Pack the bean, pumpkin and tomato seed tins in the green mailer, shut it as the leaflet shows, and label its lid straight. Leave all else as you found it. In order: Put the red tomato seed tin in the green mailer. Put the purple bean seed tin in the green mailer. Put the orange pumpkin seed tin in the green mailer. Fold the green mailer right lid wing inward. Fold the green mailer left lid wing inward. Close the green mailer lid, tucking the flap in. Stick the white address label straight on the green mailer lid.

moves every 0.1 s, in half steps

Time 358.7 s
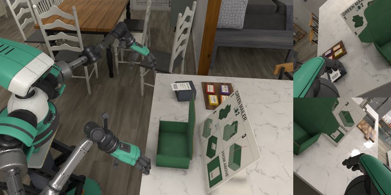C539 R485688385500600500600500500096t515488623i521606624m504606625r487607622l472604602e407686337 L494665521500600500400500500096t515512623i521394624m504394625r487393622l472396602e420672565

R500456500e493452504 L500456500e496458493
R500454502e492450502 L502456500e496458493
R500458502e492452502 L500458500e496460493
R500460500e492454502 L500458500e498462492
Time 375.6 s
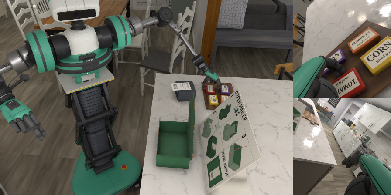C539 R400661401524595480574469441096t515488623i523606624m506606625r490540567l479539560e309657472 L602737572500600500402501517061t515492624i524416626m507416625r490460566l478461560e524633609

Lt500495500i500504500m500505500
Lt500495500i500505500m500505500
Lt500495500i500505500m500505500
Lt500495500i500505500m500505500
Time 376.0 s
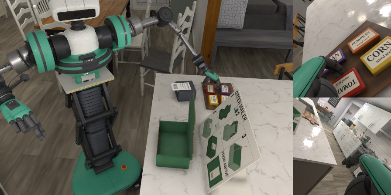C539 R400661401524595480574469441096t515488623i523606624m506606625r490540567l479539560e309657472 L602737572500600500402500517053t515490624i524421626m507422625r490460566l478461560e524633609

Lt500495500i500505500m500505500
Lt500495500i500506500m500505500
Lt500499500i500506500m500499500
Lt500497500i500502500m500501500
Lt501489499i499504499m500504499r500499498l501500499
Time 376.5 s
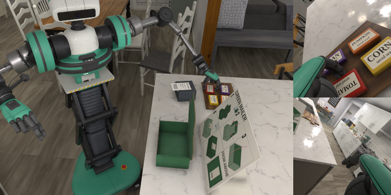C539 R400661401524595480574469441096t515488623i523606624m506606625r490540567l479539560e309657472 L603737572501600500401501517050t515489624i524425626m507424625r490460566l478461560e524633609

Lt501482498i499507498m499508498r500500497l501500497
Lt501480498i499509498m499508498r500500497
Lt501480497i499509498m500509498r500500497l501500497
Lr500500497
Lr500500497l501500498
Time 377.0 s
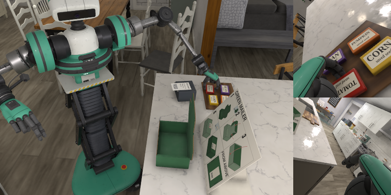C539 R400661401524595480574469441096t515488623i523606624m506606625r490540567l479539560e309657472 L602737572500600500401500517047t515488624i523426625m507426625r490460561l479461556e524633609

Lr500500497l500500498
L502500501
L502482501r500499497l500500498
L501462498
L495452490502502501500
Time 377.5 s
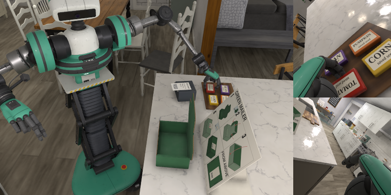C539 R400661401524595480574469441096t515488623i523606624m506606625r490540567l479539560e309657472 L603734572500600500401500517047t515487624i523425625m507425625r490460558l479461553e523631610

L486452474501502503500r500499499l500499499
L472460448501504504500
L460466422500506506500
L450468402502508507500r499499499l500499499
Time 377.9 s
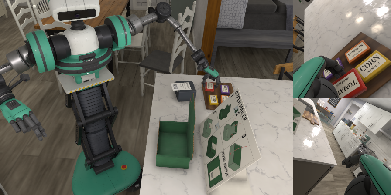C539 R400661401524595480574469441096t515488623i523606624m506606625r490540567l479539560e309657472 L597725562498600501402498520047t515487624i523425625m507425625r490459557l479460552e521627611

L445464392502510507500
L435464390501510509500
L427464394501512509500r500499499l500499500
L421466400501512509500
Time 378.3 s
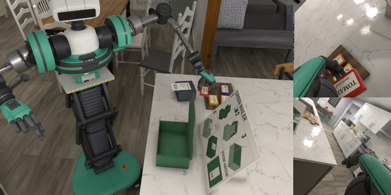C539 R400661401524595480574469441096t515488623i523606624m506606625r490540567l479539560e309657472 L584718540493600502404492527047t515487624i523425625m507425625r490458556l478459551e523629610

L414466406502514507500
L405470414504516508500
L398474422504518508500
L391478430502520507500
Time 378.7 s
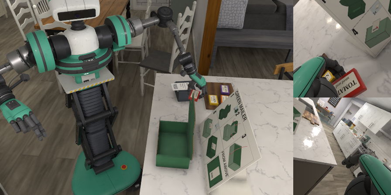C539 R400661401524595480574469441096t515488623i523606624m506606625r490540567l479539560e309657472 L565712522488599505408487537047t515487624i523425625m507425625r490457556l478458551e526633607

L387482435501522504500
L385488436499524502500
L389496431500526500500
L402504417499528497500
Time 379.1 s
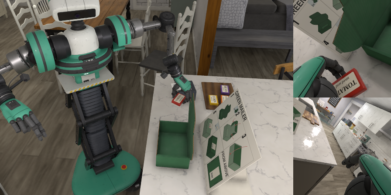C539 R400661401524595480574469441096t515488623i523606624m506606625r490540567l479539560e309657472 L541709508488599508416486552047t515487624i523425625m507425625r490457556l478458551e529640601

L421510400495530496500e526582426
L445514385494528494500e521586405
L470514375493524491500
L488512371492518493500
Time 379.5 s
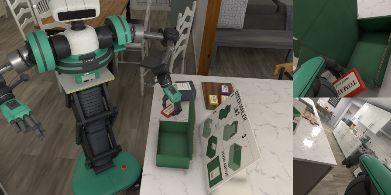C539 R400661401524595480574469441096t515488623i523606624m506606625r490540567l479539560e309657472 L529712485494600506427492568047t515487624i523425625m507425625r490457556l478458551e533657583

L501510371492516493500
L508510380494514494500
L513510392493512495500
L511506415493508495500
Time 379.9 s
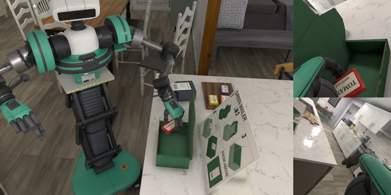C539 R400661401524595480574469441096t515488623i523606624m506606625r490540567l479539560e309657472 L530714460498600503434497575047t515487624i523425625m507425625r490457556l478458551e531668562

L509504439493506495500
L507502468
hold
hold
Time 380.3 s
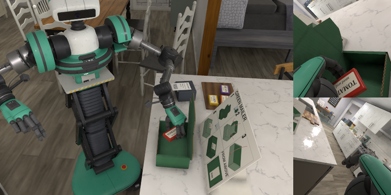C539 R400661401524595480574469441096t515488623i523606624m506606625r490540567l479539560e309657472 L531715451500600500436500577047t515487624i523425625m507425625r490457556l478458551e529670555

hold
hold
hold
L502528501e500502500
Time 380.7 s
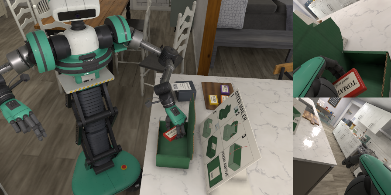C539 R400661401524595480574469441096t515488623i523606624m506606625r490540567l479539560e309657472 L531715451500600500436500577047t515487624i523425625m507425625r490457556l478458551e529670555

L502556501
L501574503
L500574500
L500570500
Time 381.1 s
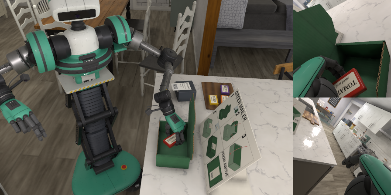C539 R400661401524595480574469441096t515488623i523606624m506606625r490540567l479539560e309657472 L532728452500600500436500577047t515487624i523425625m507425625r490457556l478458551e528673556

L500562500
L499548502
L499532502t500486498i500507499m499507498
L500516500t500495500i500502500m500502500
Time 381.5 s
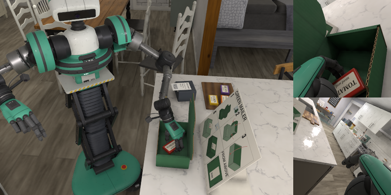C539 R400661401524595480574469441096t515488623i523606624m506606625r490540567l479539560e309657472 L531739452500600500436500577047t515487624i524425625m507425625r490457556l478458551e525677555

Lt500501500i500499500m500499500
Lt500501500i500498500
Lt500501500i500498500m500498500
Lt500502500i500497500m500497500
Lt500505500i500492500m500492500r500501501l500501501
